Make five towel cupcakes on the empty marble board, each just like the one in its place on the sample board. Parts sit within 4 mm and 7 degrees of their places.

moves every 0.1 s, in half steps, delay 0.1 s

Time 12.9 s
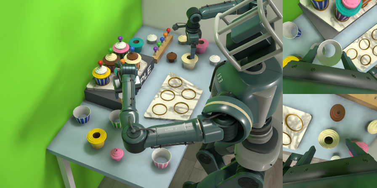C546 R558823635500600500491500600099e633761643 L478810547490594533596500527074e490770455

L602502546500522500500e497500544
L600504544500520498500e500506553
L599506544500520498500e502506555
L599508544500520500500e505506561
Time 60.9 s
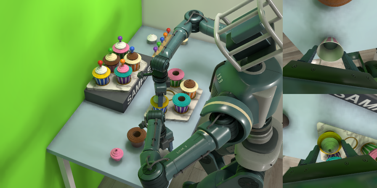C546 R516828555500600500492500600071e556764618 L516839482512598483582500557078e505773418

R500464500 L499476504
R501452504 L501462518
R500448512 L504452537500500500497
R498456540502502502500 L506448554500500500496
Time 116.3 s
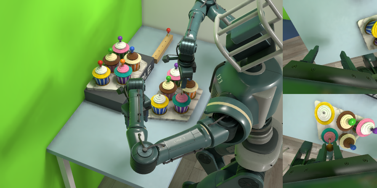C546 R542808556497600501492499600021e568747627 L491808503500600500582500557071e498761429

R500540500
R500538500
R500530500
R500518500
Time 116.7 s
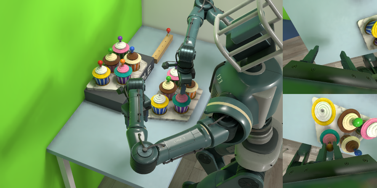C546 R542817557497600501492499600021e566752627 L491808503500600500582500557071e498761429

R500510500
hold
R500502500
hold
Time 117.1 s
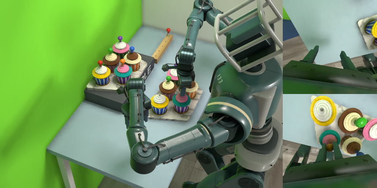C546 R542819556497600501492499600021e566754627 L491808503500600500582500557071e498761429

R500500500
hold
hold
hold
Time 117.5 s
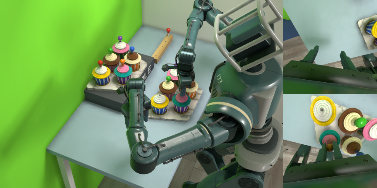C546 R542819556497600501492499600021e566754627 L491808503500600500582500557071e498761429

R500500500500500500516
hold
hold
hold
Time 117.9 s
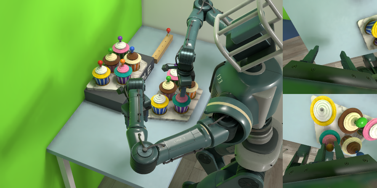C546 R542819556497600501492498600031e566754627 L491808503500600500582500557071e498761429

hold
R500486500
R500470500
R502456502
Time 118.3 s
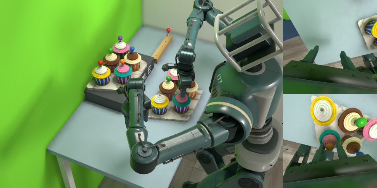C546 R541818556497600501492499600037e566753627 L491808503500600500582500557071e498761429

R501448508
R497456534
R496470566
R494484590500498500500
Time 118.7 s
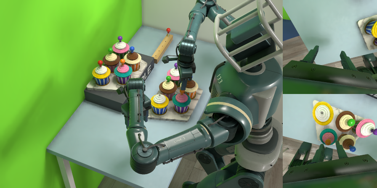C546 R541809558497600501491499600037e570749629 L491808503500600500582500557071e498761429

R494492602
R494498606500498498500e585514541
R493500608500498498500e582512533
R493504610500496498500e575516526
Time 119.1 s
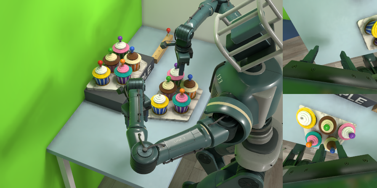C546 R540806581497600501490499600037e588751639 L491808503500600500582500557071e498761429

R493506610e566514518
R493508608500496500500
R494508606502496500500
R494510606502496498500
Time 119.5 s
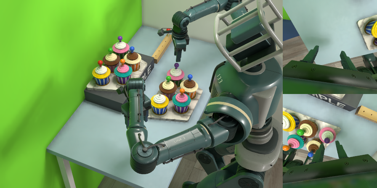C546 R538807606498600500488500599037e604755644 L491808503500600500582500557071e498761429

R492510606500496498500
R491512608500496500500
R492512606500496500500
R492512606500496498500
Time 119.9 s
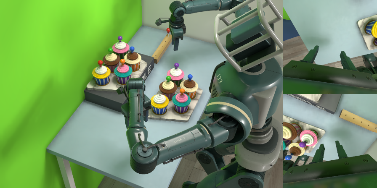C546 R537809629499600500485500599037e611758645 L491808503500600500582500557071e498761429

R492514606e496498499
R492516604502496500500
R492516604
R490518606500496500500
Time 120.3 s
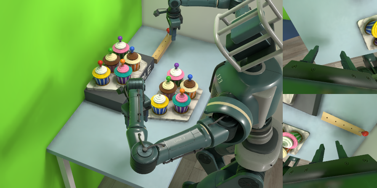C546 R535812653500600500482500598037e610758645 L491808503500600500582500557071e498761429

R490518606
R490520602500498500500
R489524597500498500500
R490522575
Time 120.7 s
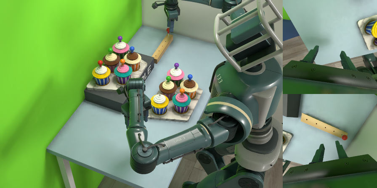C546 R534816677500600499480501598037e601760644 L491808503500600500582500557071e498761429

R492522551502498500500
R494518527
R495514509
R498508502
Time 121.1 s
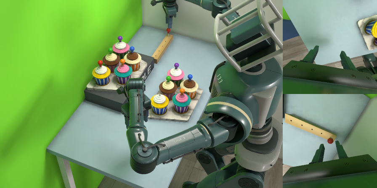C546 R533821689500600500479501598037e590763641 L491808503500600500582500557071e498761429

hold
hold
R500512500
R502526500
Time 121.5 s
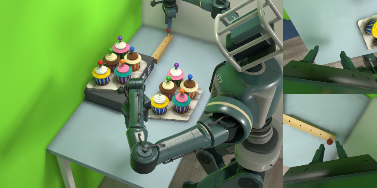C546 R533822690500600500479500598037e590764641 L491808503500600500582500557071e498761429

R502536500
R500542502
R498536500
R498524500
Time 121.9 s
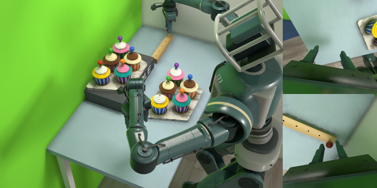C546 R533829690500600500479500598037e589767641 L491808503500600500582500557071e498761429

R500510500
hold
hold
hold
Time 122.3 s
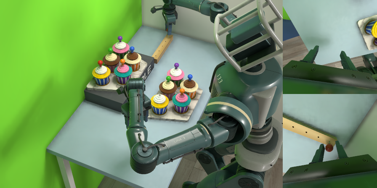C546 R533833690500600500479500598037e589769640 L491808503500600500582500557071e498761429

R500500500500500500482
hold
hold
hold
hold
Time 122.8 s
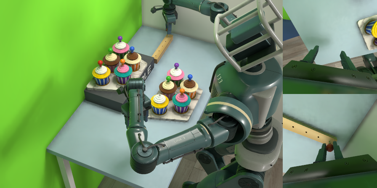C546 R533833690500600500479500598022e589769640 L491808503500600500582500557071e498761429

hold
R500490500500500500497e502486500
R500474500
R500458500
R500446498
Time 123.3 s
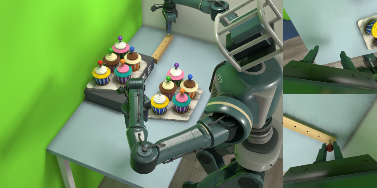C546 R533829690500600500479500598022e589766641 L491808503500600500582500557071e498760429

R498442484
R494446459
R492454434
R491458414500502500500
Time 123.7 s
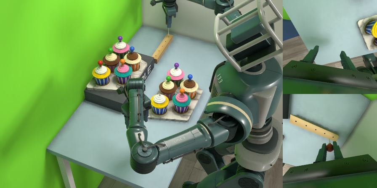C546 R532817683500600500479500598022e594761642 L491808503500600500582500557071e498760429

R490464405
R489466399500502500500e526480504
R489472399500504500500
R488474397
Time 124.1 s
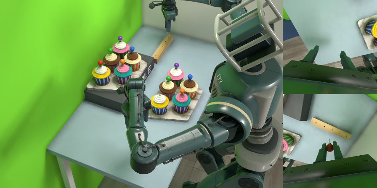C546 R530809662500600501481499598022e602757644 L491809503500600500582500557071e498761429

R487476399498504500500
R487476399
R488478397498502500500
R488480395498504500500e477486494
